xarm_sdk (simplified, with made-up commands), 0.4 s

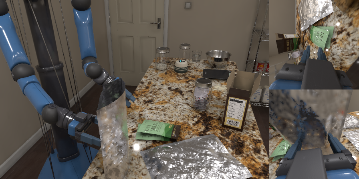R 778 28 1084, 72 66 -21, 68 -74 0, 94. L 600 236 1069, 55 54 -64, -45 -45 -77, 29. Camera 1427 -189 1601, -78 43 -45, 49 87 -3
right.set_servo_cartesian([777.6, 28.4, 1083.8, -180.0, -77.9, 42.6])
right.set_gripper_position(850)
left.set_servo_cartesian([599.7, 235.7, 1069.4, -129.5, -0.4, -45.4])
left.set_gripper_position(258)

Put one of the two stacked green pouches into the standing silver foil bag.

right.set_servo_cartesian([777.7, 28.3, 1083.7, -180.0, -77.9, 42.6])
left.set_servo_cartesian([601.5, 249.8, 985.9, -126.6, -0.3, -47.3])
left.set_gripper_position(285)
